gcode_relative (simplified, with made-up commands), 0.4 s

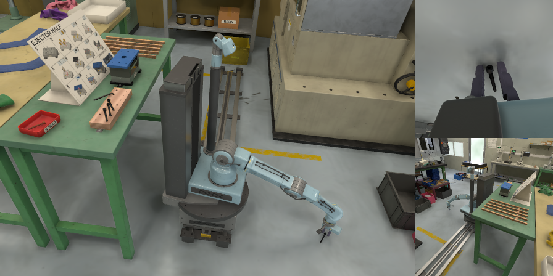R 703 62 16, 0 0 -100, 92 -39 0, 22. Base. Camera 236 -1186 1597, -18 76 -63, 96 26 4

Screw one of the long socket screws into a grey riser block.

G91 G1 X-0.6 Y0.2 Z-2.1
